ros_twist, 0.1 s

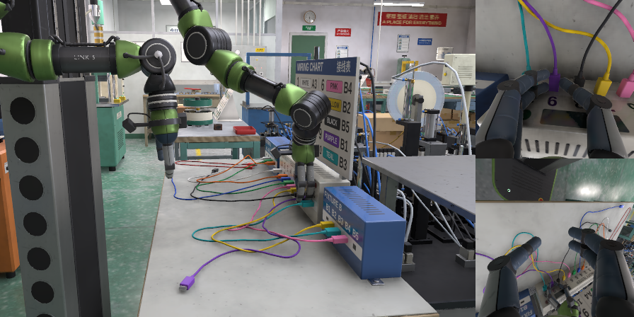R 219 -114 172, -12 49 -87, -36 79 49, 42, tips 0 -30 145, 12 29 147, -12 29 146. L 529 46 60, 2 -7 -100, -22 97 -7, 14, tips 0 15 144, 12 -16 147, -12 -16 147. Base. Camera 497 -982 383, -13 97 -22, 99 13 0

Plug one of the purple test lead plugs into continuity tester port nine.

right_twist: {linear: {x: 0.000, y: 0.000, z: 0.000}, angular: {x: 0.00, y: 0.00, z: 0.00}}
right_gripper: {position: 0.042}
right_thumb: {thumb_x: 0.000, thumb_y: 0.000, thumb_z: 0.000}
right_index: {index_x: 0.000, index_y: 0.000, index_z: 0.000}
right_middle: {middle_x: 0.000, middle_y: 0.000, middle_z: 0.000}
left_twist: {linear: {x: -0.001, y: -0.001, z: 0.030}, angular: {x: 0.00, y: 0.00, z: 0.00}}
left_gripper: {position: 0.016}
left_thumb: {thumb_x: 0.000, thumb_y: 0.000, thumb_z: 0.000}
left_index: {index_x: 0.000, index_y: 0.000, index_z: 0.000}
left_middle: {middle_x: 0.000, middle_y: 0.000, middle_z: 0.000}
cmd_vel: {linear: {x: 0.000, y: 0.000}, angular: {z: 0.00}}
